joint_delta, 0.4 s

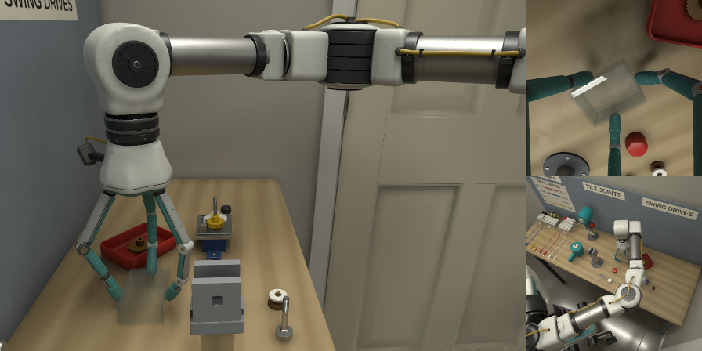R joints 92 3 -88 70 -93 91 -2, 549 145 28, 0 0 -100, -36 -93 0, 58, tips 0 -35 199, 29 17 199, -32 19 199. Torso joints 288. Base. Camera 174 432 361, 52 -78 -36, -82 -56 3

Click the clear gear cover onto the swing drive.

R531515519513523531498485t500514497i484490496m518487495 B500500500
